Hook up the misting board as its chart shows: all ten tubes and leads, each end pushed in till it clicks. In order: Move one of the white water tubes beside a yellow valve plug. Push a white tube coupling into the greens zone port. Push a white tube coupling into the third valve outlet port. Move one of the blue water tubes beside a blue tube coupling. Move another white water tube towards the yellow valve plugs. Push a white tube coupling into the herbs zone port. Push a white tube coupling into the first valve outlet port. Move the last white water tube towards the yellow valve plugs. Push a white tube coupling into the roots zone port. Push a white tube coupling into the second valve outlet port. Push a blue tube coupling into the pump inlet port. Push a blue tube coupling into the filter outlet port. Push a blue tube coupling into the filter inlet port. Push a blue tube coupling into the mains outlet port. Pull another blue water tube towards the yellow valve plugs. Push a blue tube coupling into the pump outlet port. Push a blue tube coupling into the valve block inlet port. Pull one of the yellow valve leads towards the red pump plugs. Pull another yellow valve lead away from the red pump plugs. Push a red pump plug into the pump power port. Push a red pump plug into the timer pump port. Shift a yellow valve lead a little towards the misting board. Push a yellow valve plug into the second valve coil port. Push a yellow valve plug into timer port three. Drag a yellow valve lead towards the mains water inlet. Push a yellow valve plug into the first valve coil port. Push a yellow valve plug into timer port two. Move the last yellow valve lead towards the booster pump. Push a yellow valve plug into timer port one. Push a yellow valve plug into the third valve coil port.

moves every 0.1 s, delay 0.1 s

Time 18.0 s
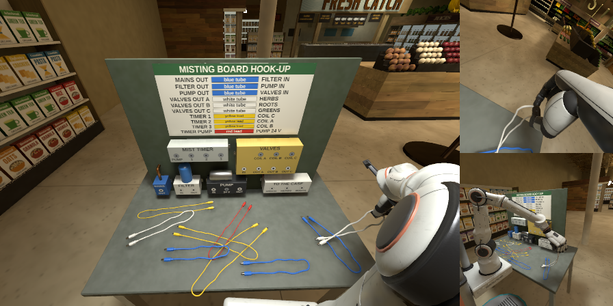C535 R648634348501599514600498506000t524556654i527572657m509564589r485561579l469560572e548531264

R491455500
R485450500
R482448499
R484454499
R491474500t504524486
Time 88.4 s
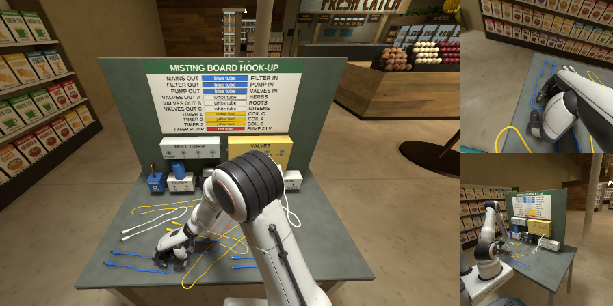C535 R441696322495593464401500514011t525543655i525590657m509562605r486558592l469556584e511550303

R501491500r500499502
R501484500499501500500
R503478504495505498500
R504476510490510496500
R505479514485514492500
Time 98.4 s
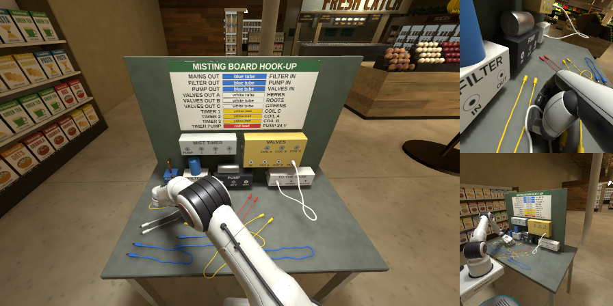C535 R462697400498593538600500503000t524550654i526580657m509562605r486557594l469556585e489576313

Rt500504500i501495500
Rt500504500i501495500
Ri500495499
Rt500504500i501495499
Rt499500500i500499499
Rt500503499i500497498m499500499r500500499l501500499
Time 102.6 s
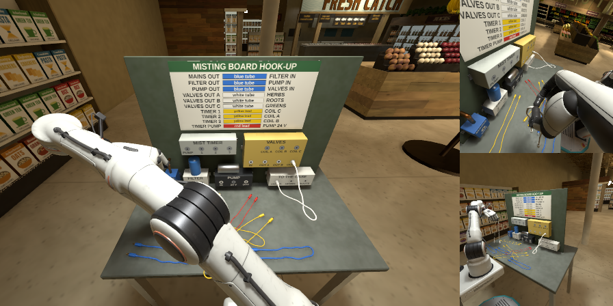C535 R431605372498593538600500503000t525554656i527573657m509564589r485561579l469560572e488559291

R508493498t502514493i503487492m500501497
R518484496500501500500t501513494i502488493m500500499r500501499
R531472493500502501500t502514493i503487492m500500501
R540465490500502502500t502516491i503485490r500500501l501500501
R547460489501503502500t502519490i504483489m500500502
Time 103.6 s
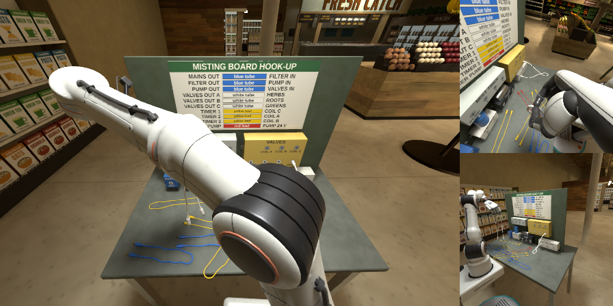C535 R466576366493591540600509498000t525555656i527573657m510565589r486562579l469560572e521536276

R556465496492491507500
R557468497492489507500t503525485
R558471498493488507500
R559472498494487507500
R561475500496486506500
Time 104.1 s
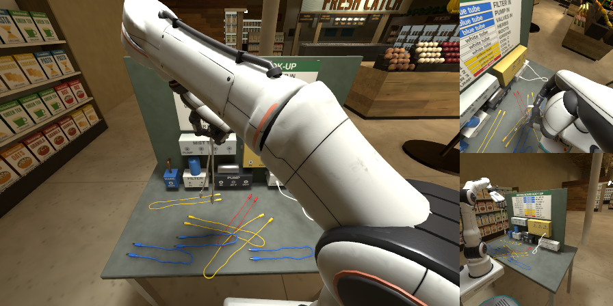C535 R494559364473593524596524515000t525555656i527573657m510565589r486562579l469559572e542531262

R562478502498486506500
R560482503499487504500
R558486504500487503500
R558490506502487502500
R558494508504487500500
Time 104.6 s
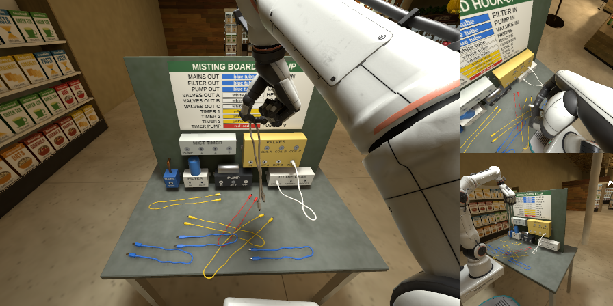C535 R525550365458590511585535539000t525555656i527573657m510565589r486562579l469559572e545531252

R560497509504486499500
R561500511505486498500
R561504513506486497500
R560509514507486497500
R559513515507486496500
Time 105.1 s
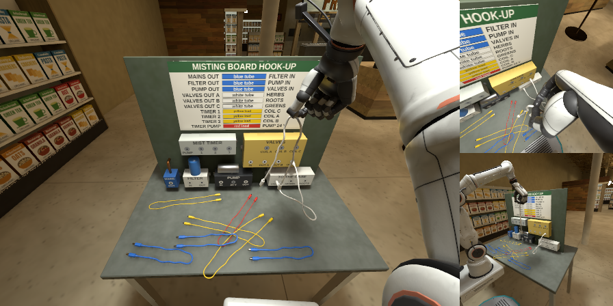C535 R557550371457590506571530564000t525555656i527573657m510565589r486562579l469559572e542531254

R559517517508487496500
R556520518509488496500
R555523518509488495500
R553526519509489495500
R551528520509490495500
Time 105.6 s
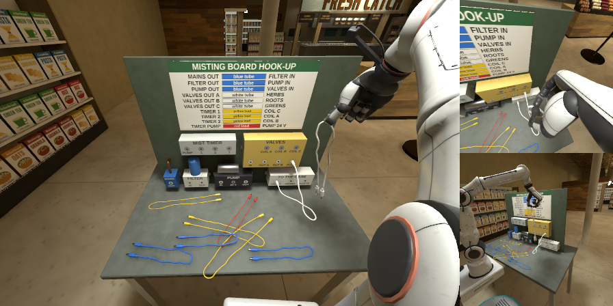C535 R587560380461592507553515584000t525555656i527573657m510565589r486562579l469559572e547531265

R550530520509491495500
R549532520508492495500
R547534521508494495500
R545535521507495496500
R544536521506496497500
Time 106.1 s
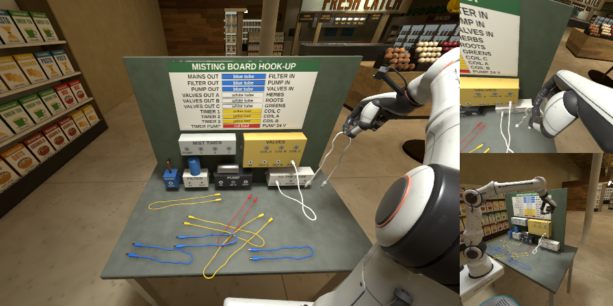C535 R613577392467593513538500592000t525555656i527573657m510565589r486562579l469559572e560534277

R545538523
R543539523501501500500
R542541523500503501500
R539540522499503501500
R534538520499503501500
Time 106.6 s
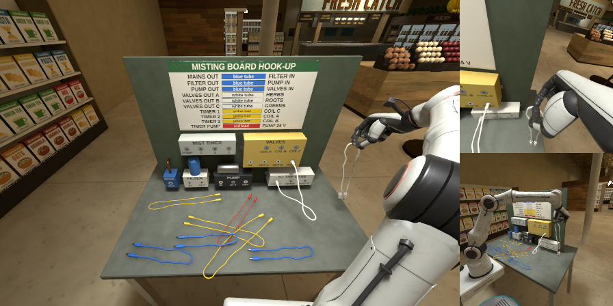C535 R637597405467593515537498593000t525555656i527573657m510565589r486562579l469559572e578546293

R523537509500502501500
R502536486
R487536466501501500500
R479533455500501500500
R476530447
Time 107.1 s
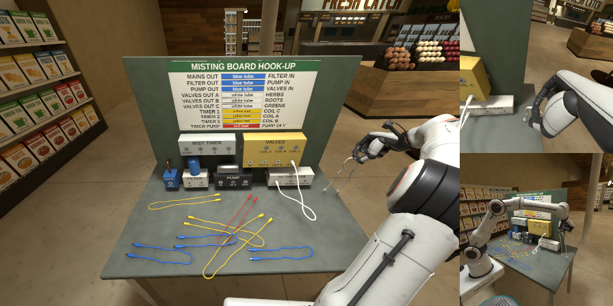C535 R642617399465593515539500592000t525555656i527573657m510565589r486562579l469559572e577543289

R472528440
R471528436
R471531435
R472537438
R474542444
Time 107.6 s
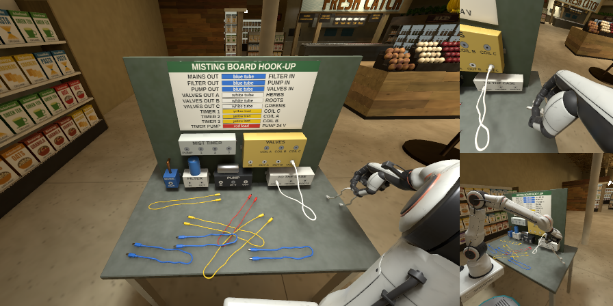C535 R628634367466593516540499592000t525555656i527573657m510565589r486562579l469559572e562534271

R477548450
R480550457
R483552463
R486552470499499501500
R488552475
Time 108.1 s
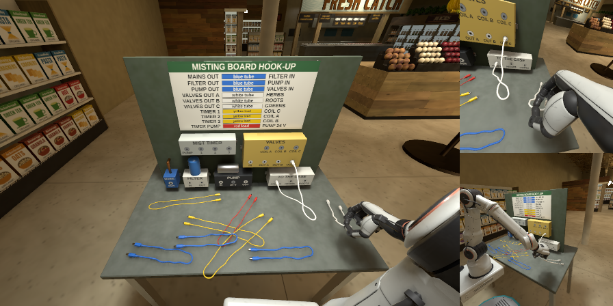C535 R618660343466593515539500592000t525555656i527573657m510565589r486562579l469559572e564534269

R490550480
R493548485
R495546489
R496539493
R497530496
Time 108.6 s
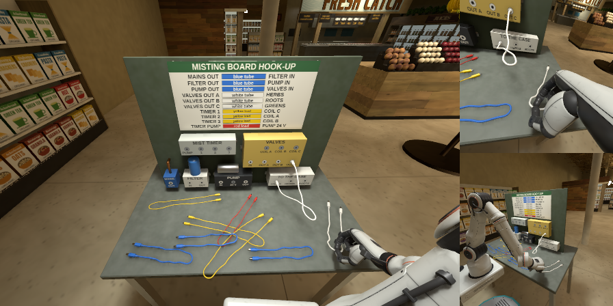C535 R613687334464592514538501592000t525555656i527573657m510565589r486562579l469559572e582541274

R499523498
R500517499
R500509499500501499500
R499502500
Rt502523486i504479485
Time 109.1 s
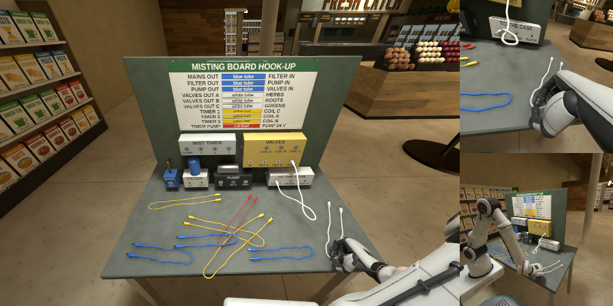C535 R613697333465593514539500592000t525555656i527573657m510565589r486562579l469559572e588545277

Rt502519489i504482488m500500498r500501499l500501499
Rt501514492i503486491r499501498
Rt501512493i503488493r499501499
R499500500m500500501l501500500
R498500500t500513493r500499501l501499501
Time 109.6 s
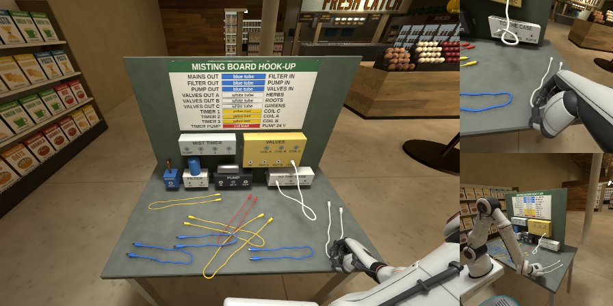C535 R613697333465593514539500592000t528554656i532573658m510565587r485562578l468560571e588545277

Ri495490493
hold
hold
Ri499488493
hold
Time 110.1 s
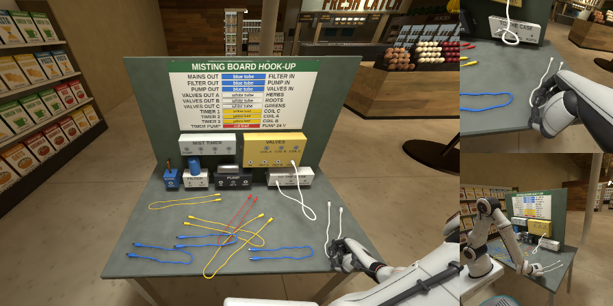C535 R613697333465593514539500592000t526554656i528573657m510565588r485561579l468559572e588545277

hold
R499500501t501512494i502490494m500499502r500500501l501500501
Rt500504496i500500496m500497505r500497504l501500504
R499500501t500494498i499511499m499500508r501495508l501497509
Rt499490499i498515500m499497509r500497512l501498507
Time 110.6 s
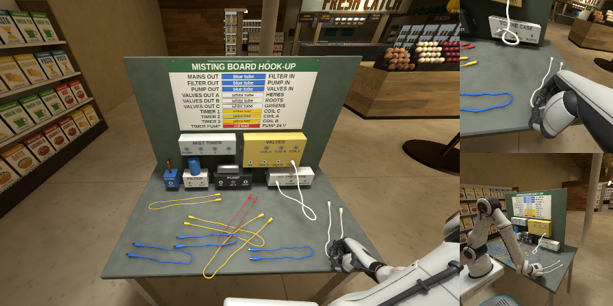C535 R613697333465593514539500592000t525554655i526575656m510562592r486559582l469559575e588545277

Rt499490501i498514501m499499510
Ri499506501m500500507l500500502
Ri500501500m500502505r500500502l500500502
Rm500501503l500500502
R500498500r500500501l501500502
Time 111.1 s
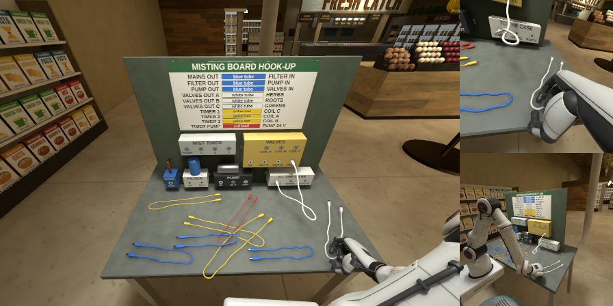C535 R613697333465593514539500592011t524543655i525590657m509562604r486557593l469557582e588545277

R500492500
R501484500499500501500l501499501
R506478503496502504500
R511476507492504507500l500499501
R513480509488505509500
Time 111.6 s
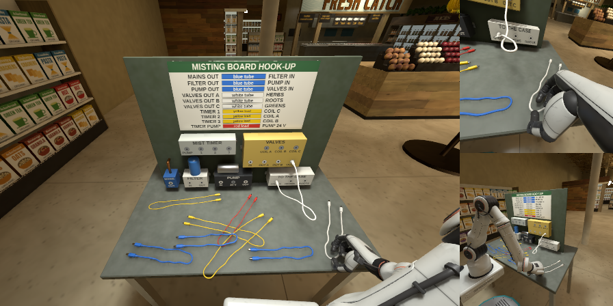C535 R614690334462592512541505591011t524543655i525590657m509562605r486557594l470556584e582541276

R515484510485506509500
R515488511484508508500
R514490511484510504500l501500500
R513490512483511502500
R513491514484512499500
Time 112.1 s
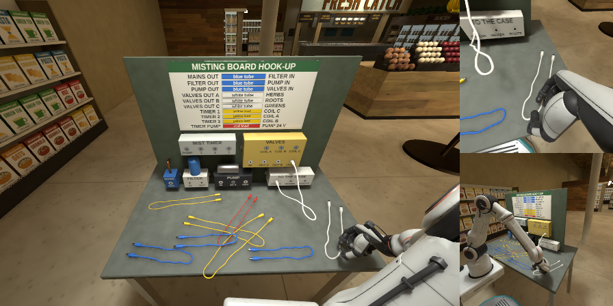C535 R621682339450586494552535578011t524543655i525590657m509562605r486557594l470556584e579541280

R513492515485513496500
R512493515486514493500
R511494516487515491500
R511495517489516490500
R511496518492516488500
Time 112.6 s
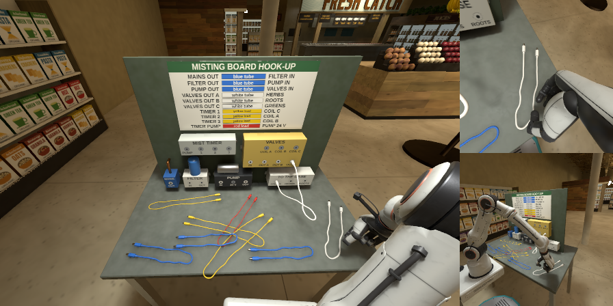C535 R629679346454588485573547549011t524543655i525590657m509562605r486557594l470556584e575541286

R510496519494516486500
R509497520496516485500
R509499521499515485500
R509500521502514485500
R509501522505514486500
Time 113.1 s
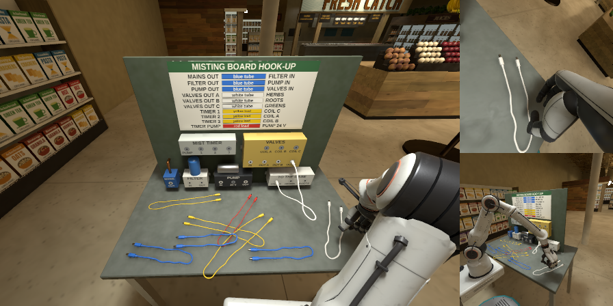C535 R636678358473596491594528521011t524543655i525590657m509562605r486557594l470556584e570542292

R509503522507514486500
R509505523509513486500
R508505523511512488500
R508506523513511489500
R508508523515511491500
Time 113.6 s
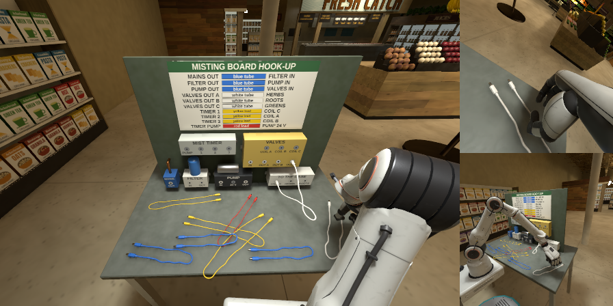C535 R643679372496599511600505499011t524543655i525590657m509562605r486557594l470556584e570545299

R508510524516511493500
R508512523517510495500
R507513522518509496500
R506513518516507498500
R505512513511504499500
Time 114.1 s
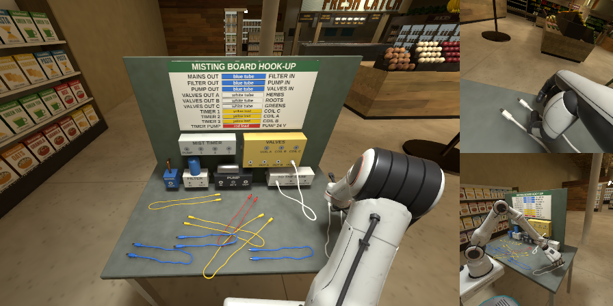C535 R648685387509591540598498481011t524543655i525590657m509562605r486557594l470556584e573551307

R503509507505502500500
R501504502502501500500
hold
R499500498
hold
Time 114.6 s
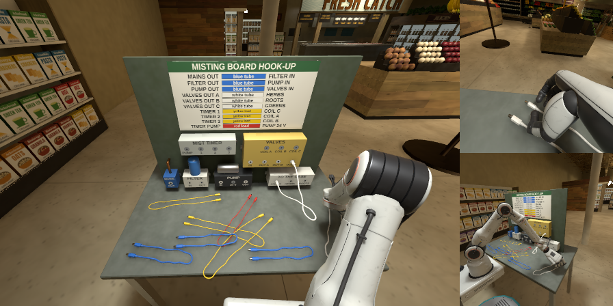C535 R649688390510588546598500478011t524543655i525590657m509562605r486557594l470556584e575553309

hold
hold
R500499498
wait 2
R499499499
hold
R501500500
R508506504
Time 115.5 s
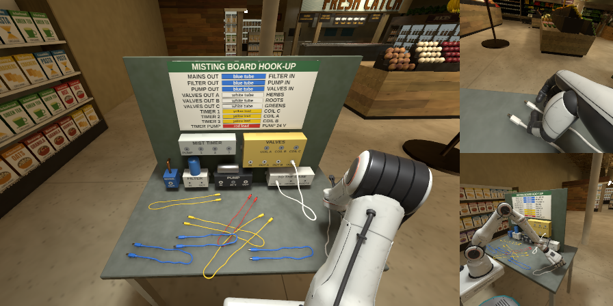C535 R649688390510588546598500478011t524543655i525590657m509562605r486557594l470556584e575554309

R515512508
R512515506
R504513502
R499509499
R499506499
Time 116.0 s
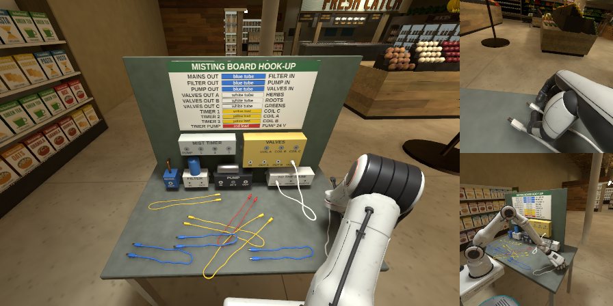C535 R654695393510588546598500478011t524543655i525590657m509562605r486557594l470556584e579559314

R500504499501501500500
hold
hold
Rt501501500
R499498499
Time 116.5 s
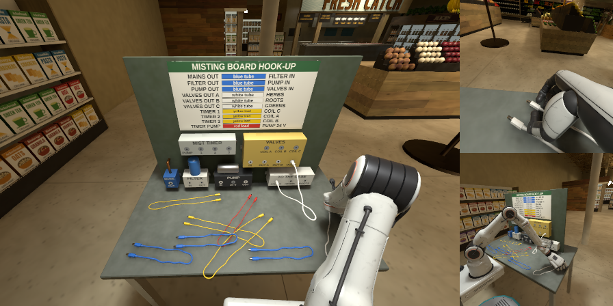C535 R654696393510588546597500478011t524544655i525590657m509562605r486557594l470556584e579560314

hold
Rt500502500i500497500
Rt500504500i501495500
Rt500504500i501495500
Rt500503500i501495500
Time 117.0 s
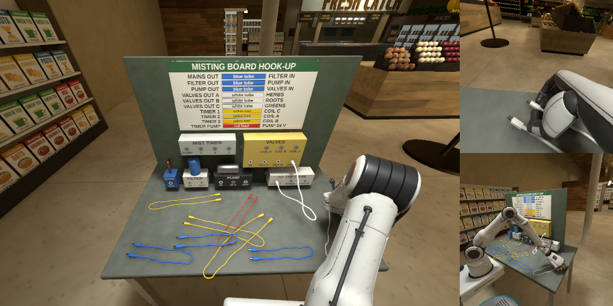C535 R654696393510588546597500478005t525547655i526586657m509562605r486557594l470556584e579560314

Rt500503500i500495500
Rt500503500i500495500
Rt500499500i500499500
R500500499t500500498i500498498m500500499r500501499
Rt500503498i500496497m500500495r500500496l500500496
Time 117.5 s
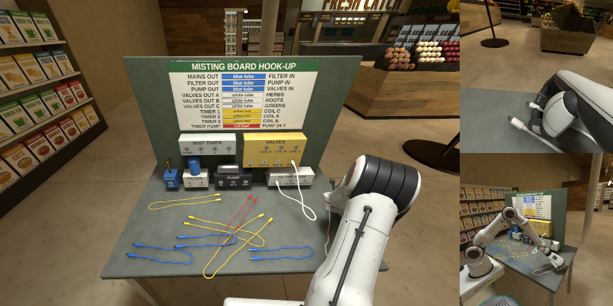C535 R654696393510588546597500478002t525548655i526582657m509562605r486557594l470556584e579560314

R499500499r500500496l501500496
R499500499t501504499i501496499m500500495r500500496l501501496
Rm500500496r500500496l501501496
R500501499t500504499m500500496r500501496
Rm500500496r500501496l500501497
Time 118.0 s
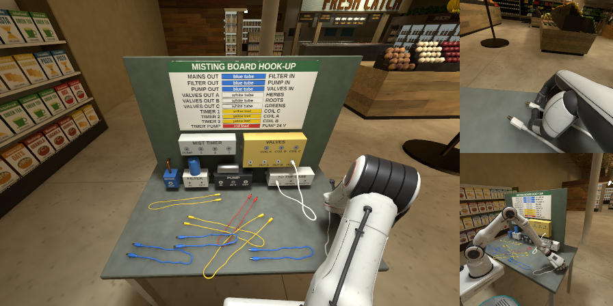C535 R654697393511588546597500478001t525549654i526580656m509562597r486557587l470557578e580560314

R499500499m500500496r500501496l500501497
Rm500500496r500501496l500501497
Rm500500496r500501496l500501497
hold
Rm500501497r499502498l500501498
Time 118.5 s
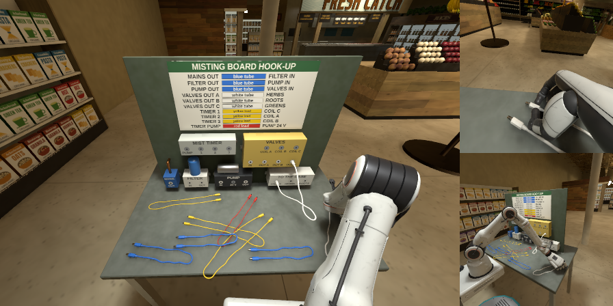C535 R654696393511588546597500477000t524550654i526580656m509562591r486558581l469559573e579560314

R500499499t501506498i501495498m500501499r499502500l501500500
R500498499t502514494i502488494m500500502r499501501l501499502
R499497499t503521490i504481489m500500502
R499492500t503522489i504480488m500501500r500501500l500501500
R498483500t504522489i505479488r500501498l500501499
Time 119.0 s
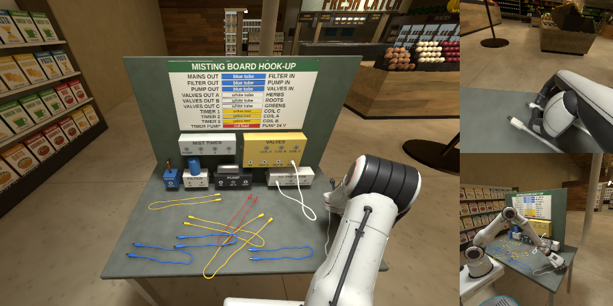C535 R654695392510588546597500477000t524552654i526580656m509563591r486560581l469559574e579559314

R492467500499499503500m500501499
R484455501499498506500m500500499r500501498l500500499
R479454502499497507500
R477464502499496509500
R476470503499495510500
